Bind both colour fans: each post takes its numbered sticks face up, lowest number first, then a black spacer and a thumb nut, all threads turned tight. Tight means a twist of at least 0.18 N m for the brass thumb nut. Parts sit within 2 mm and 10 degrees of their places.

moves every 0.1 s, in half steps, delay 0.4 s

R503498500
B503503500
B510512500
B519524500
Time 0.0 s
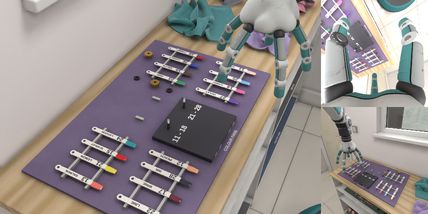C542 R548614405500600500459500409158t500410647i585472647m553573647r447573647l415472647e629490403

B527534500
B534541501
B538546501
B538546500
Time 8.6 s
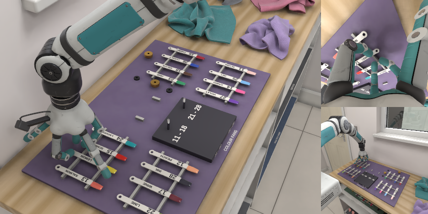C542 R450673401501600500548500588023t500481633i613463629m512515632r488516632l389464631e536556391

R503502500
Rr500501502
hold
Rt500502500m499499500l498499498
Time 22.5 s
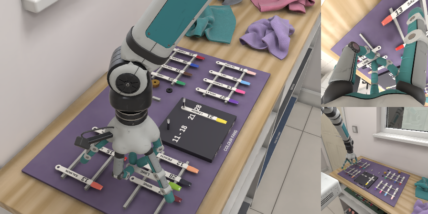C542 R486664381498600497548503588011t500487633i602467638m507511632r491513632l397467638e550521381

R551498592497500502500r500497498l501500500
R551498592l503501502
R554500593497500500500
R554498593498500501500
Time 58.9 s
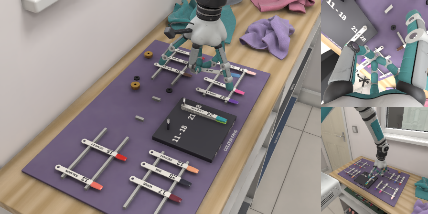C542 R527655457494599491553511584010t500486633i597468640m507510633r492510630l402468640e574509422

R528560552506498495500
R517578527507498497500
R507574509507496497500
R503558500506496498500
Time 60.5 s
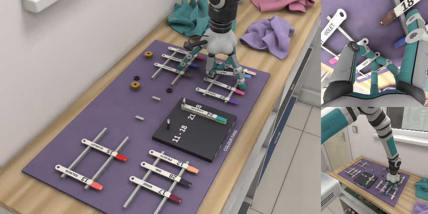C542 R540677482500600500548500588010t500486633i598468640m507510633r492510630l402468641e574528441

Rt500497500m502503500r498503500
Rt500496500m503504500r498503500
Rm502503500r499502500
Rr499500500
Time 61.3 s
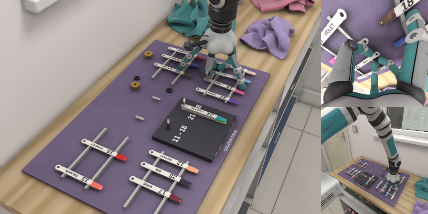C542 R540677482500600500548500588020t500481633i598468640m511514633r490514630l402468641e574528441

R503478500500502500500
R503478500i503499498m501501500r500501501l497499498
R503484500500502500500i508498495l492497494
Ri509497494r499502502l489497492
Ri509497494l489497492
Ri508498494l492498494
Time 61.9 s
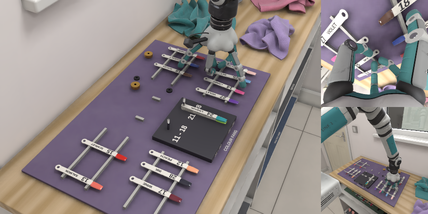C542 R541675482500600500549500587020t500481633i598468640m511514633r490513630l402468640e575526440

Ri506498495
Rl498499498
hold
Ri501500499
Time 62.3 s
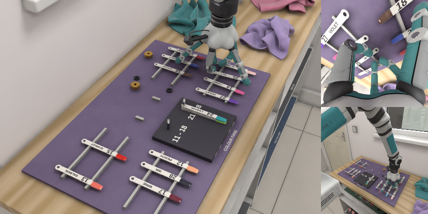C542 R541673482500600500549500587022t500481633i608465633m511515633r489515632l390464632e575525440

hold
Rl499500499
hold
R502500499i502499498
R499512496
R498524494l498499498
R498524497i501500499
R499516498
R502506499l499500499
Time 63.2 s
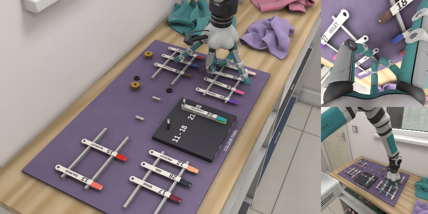C542 R541674482500600500549500587022t500480633i611464631m511515633r489515632l389464631e575525440

Rr499501501
R502502499r499502502
hold
hold
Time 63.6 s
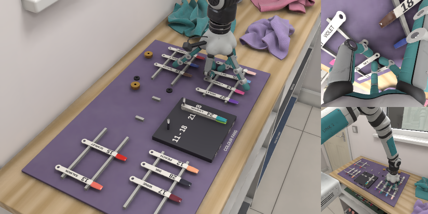C542 R540678482500600500549500587022t500480633i612464630m511515633r489515632l387463629e574528441

Rt500503499m498498499r500500502
Rt500506500m497496500r502498502
Rm497496500
Rt500505500m497496500r502497502
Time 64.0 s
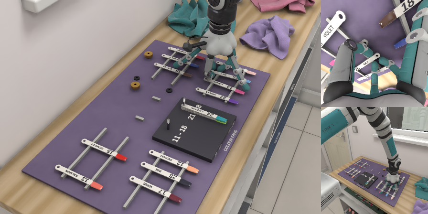C542 R540678482500600500549500587022t500480633i611464631m511515633r489515631l389464631e573528441

Rt500505500m497496500r502497502
Rt500500499m497495499r498501501
Rt500502498i501500499m499498498r499500500l499500499
Rt500503497i498500501m499497497r500499499l502500501
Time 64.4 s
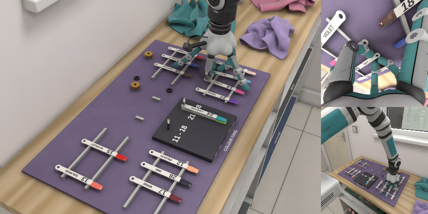C542 R540678482500600500549500587015t500485633i611464631m509513633r491513631l389464631e573528441

R502500499i496501503m499499497l504501503
R502494499i496501503m499498497l504501503
R502484499i498501501l502501501
R500460497498500501500
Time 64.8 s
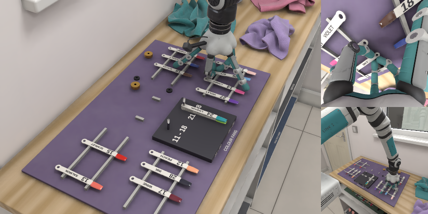C542 R540678482500600500549500587011t500486633i611464631m507510634r492512631l389464631e573528441

R497440490497500502500i502499498m500498499
R486436470494500502500i504499497m500499500
R473446447494500502500l495498496
R460466424494498502500i505498496
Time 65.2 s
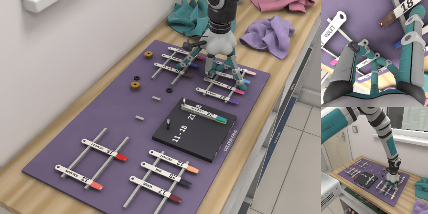C542 R540677481500600500549500587011t500487633i603467638m507511632r492512632l398467638e574527440

R452484411495498504500t500502499r500498499
R449494405495500504500
R451496406494500502500m500498500r501498499
R455500408494500502500m501498500
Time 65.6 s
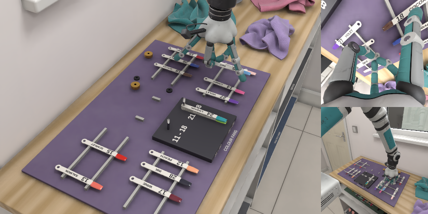C542 R537665475499600497549503587011t500487633i602467639m507511632r492512632l399467639e576518434

R457500417495498504500
R465502433494498505500
R474502452m500499500r500498499
R488506472
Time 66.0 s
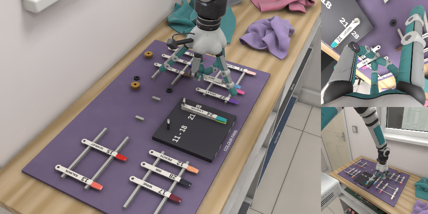C542 R526663456497600494548507587011t500487633i603466638m507511632r492512632l397466638e570515425

R494508487498500501500
R499506496
R502502499498500501500
R503498500
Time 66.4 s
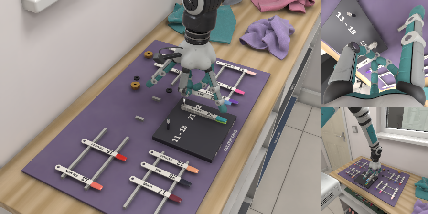C542 R518664441495599491547511587011t500487633i603466638m507510633r492512632l397466638e566514418

hold
hold
R503500500498500501500
R501504502492500509500
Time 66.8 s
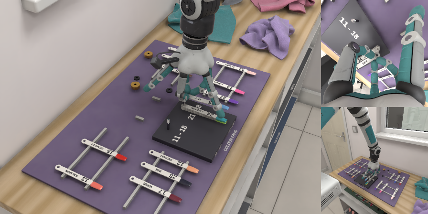C542 R517665439494599490547512587011t500487633i603466638m507511633r492512632l397466638e565515418

R502506503487502516500
R504506505490502513500
R502504503
R502504499
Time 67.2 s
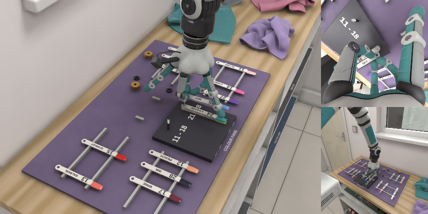C542 R517665439494599489547512587011t500487633i603466638m507511633r492512632l397466638e565515418

R502506499
R502508499
R503506500
R503502500
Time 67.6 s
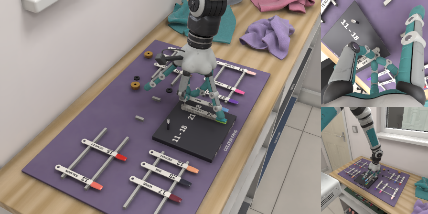C542 R517667439486598483547522586011t500487633i603466638m507511633r492512632l397466638e566516421

R503500500
hold
hold
hold
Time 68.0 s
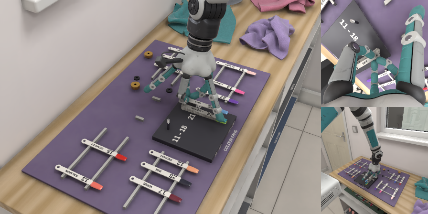C542 R517668439486598483547521586011t500487633i603466638m507511633r492512632l397466638e565518422

R502512499
R502524499
R501522502
R501510502
R503502500
hold
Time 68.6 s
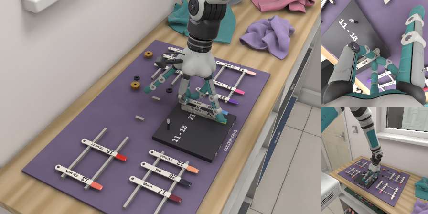C542 R517670439486598483547521586011t500487633i603466638m507511633r492512632l397466638e565518422

hold
hold
Rt500501499i502500499m501500500r500499499l498500499
Rt500501500i501500500m500499500r500499500l499500500
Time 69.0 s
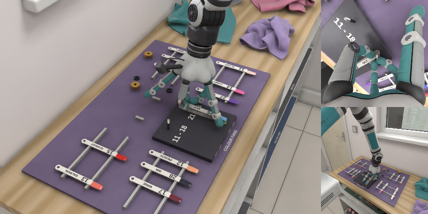C542 R517673439486598483547521586011t500487633i603466638m507511633r492512632l397466638e564521423

Rt500499500m500501500r500501500
Rm501501500r499501500
Rt500498500m501502500r499502500
Rt500496500i504499497m503504500r497504501l496499497
Rt500495500i505498496m504504500r497505501l495498496
Rt500496499r498503501
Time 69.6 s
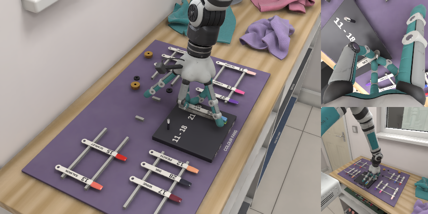C542 R517673439486598483547521586011t500487634i604466637m507511633r492512632l396466637e564521423

Ri504499496m502502500r499501500l496498496
Ri504499496l496499496
hold
Ri507498493l493498493
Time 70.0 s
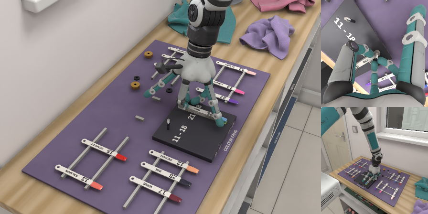C542 R517673439486598483547521586021t500482634i606465635m510514633r489516632l394466635e564521423

hold
hold
R502480499i506498494l494498494
R501460502i504499496l496499496
R498454517502500499500
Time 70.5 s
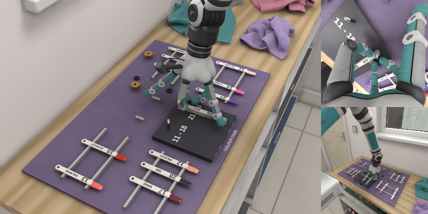C542 R517673439486598483547521586023t500481633i607465634m512516633r488516632l393465634e564521423

R494460538505500496500i504499496l496499496
R488474568506500495500i504499496l496499496
R483486591508500494500
R480496603508500494500
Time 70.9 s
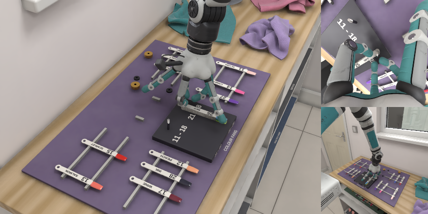C542 R517669439486598483547521586023t500481633i610465632m512516633r488516632l390464632e565518422

R480498606506500495500
R481498607506500495500
R482498606508500494500
R482498606508500494500
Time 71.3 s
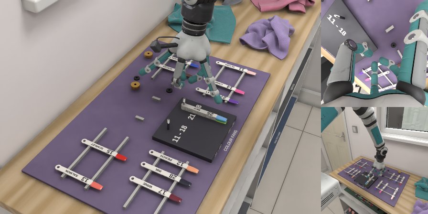C542 R515663453489599487547516587023t500481633i609465632m512516633r488516632l390465632e567518425

R481500605509500495500
R480510600509500495500
R483520591509500495500
R487532564506500495500
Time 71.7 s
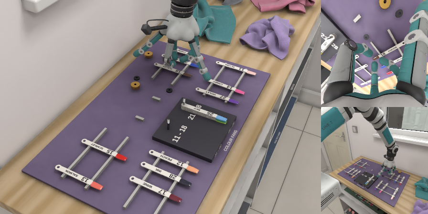C542 R510663476494599492548510587023t500481633i609465632m512516633r488516632l390465632e566527433

R492538535507500497500
R497536512506500498500
R501524502
R502510499
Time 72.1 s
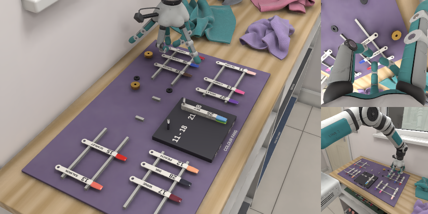C542 R506666497498600497548504588023t500481633i609465632m512516633r488516632l390465632e564542441

hold
hold
hold
hold
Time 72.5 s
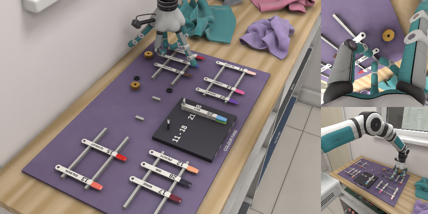C542 R505673502500600500548500588023t500481633i609465632m512516633r488516632l390465632e562551443

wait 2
R502514499
R500526497500498500500
R500526497
R502516499
hold
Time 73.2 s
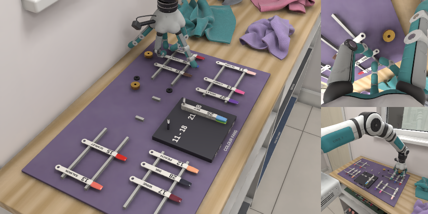C542 R505673502500600500548500588023t500481633i609465632m512516633r488516632l390465632e562551443

hold
Rr500501502
hold
Rt500502500i503498497m499498500r500500502l497499497
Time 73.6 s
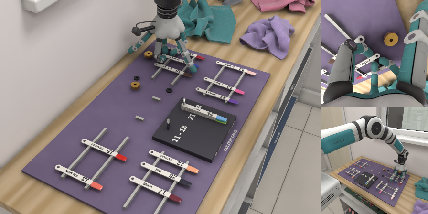C542 R505678502500600500547500588023t500481633i609465632m512516633r489515631l390465632e562554443

Rt500505500m497496500r502498502
Rr502497501
Rt500505500m497496500r502497501
Rt500505500m497496500r502497501
Rt500503500m497496499r502497501
Rt500501499i501500499m499499499r500501501
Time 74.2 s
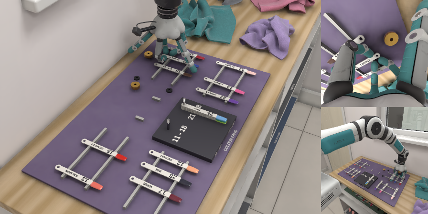C542 R505678502500600500547500588018t500484633i611464631m510514633r490514632l390465632e562555443

Rt500503497i499501501m498497496r501499499l499499499
Ri497502503l502500501
R500498497i496502504m498496497r501498499l503501502
R502486496t500503498i496501503l503501503
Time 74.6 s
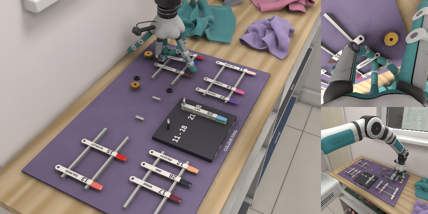C542 R505678502500600500547500588012t500487634i611463630m508511634r492512632l390465632e562554443

R503462495498500501500
R504438489497500502500
R510432464497500502500i496501502m500497499l501500500
R514442438496500501500i495502503
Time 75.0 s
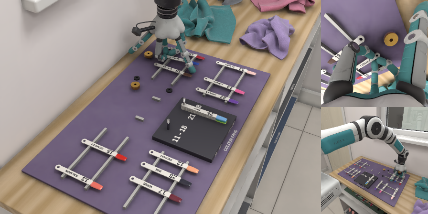C542 R504678502500600500547500588011t500487632i607465634m507511633r492512632l395466636e562554443

R518464411494500502500i495502504l502501502
R522484396i496501503r500497499l505502503
R524496389496500501500
R523498387494500502500i498500501l502500501
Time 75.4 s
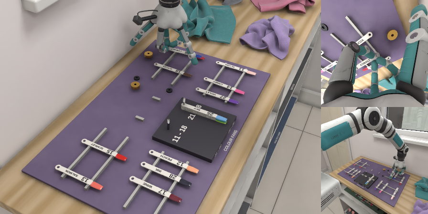C542 R506666497499600498547502588011t500487633i603467637m507511633r492512632l396466637e564544441

R524498389494500502500l502501501
R524498389494500502500
R523498392
R523500397496500501500
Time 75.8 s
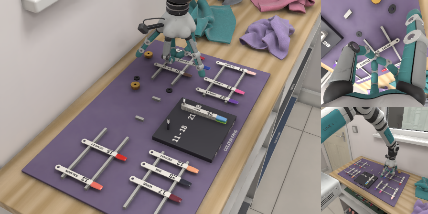C542 R510663475497600495547505588011t500487633i598468640m507511633r492512632l401468640e565528433

R519500415494500502500
R514502438494500502500
R510506464
R505510481
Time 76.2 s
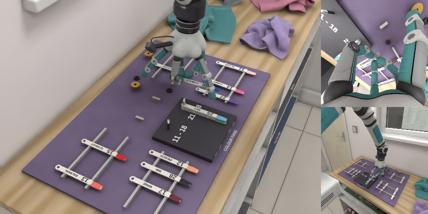C542 R515663451496600493547508588011t500487633i598468641m507511633r492512632l402469640e565519423

R504506492
hold
Ri499501500m501498499r500497498
hold
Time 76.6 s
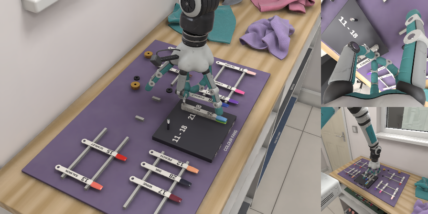C542 R517665440495599490547511587011t500487633i598468641m507511633r492512632l402469640e565515418

R501500502498500501500
R501506502496500508500
R501510502494500512500
R502510503
